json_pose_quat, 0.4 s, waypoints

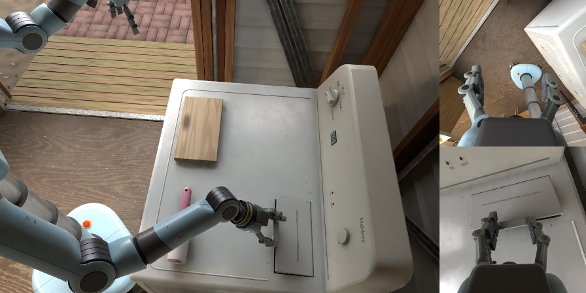R 550 -595 36, 48 -47 -74, -79 -60 -13, 58. L 614 241 189, 0 0 -100, 0 -100 0, 104. Camera 245 -719 977, 33 40 -86, 77 -64 0
{"right": {"position": [0.550, -0.595, 0.036], "rotation": [0.102, 0.825, -0.438, 0.343], "gripper": 0.058}, "left": {"position": [0.614, 0.241, 0.189], "rotation": [0.000, -1.000, 0.000, 0.001], "gripper": 0.104}}

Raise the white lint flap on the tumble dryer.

{"right": {"position": [0.575, -0.621, 0.099], "rotation": [0.102, 0.824, -0.437, 0.345], "gripper": 0.048}, "left": {"position": [0.614, 0.241, 0.188]}}
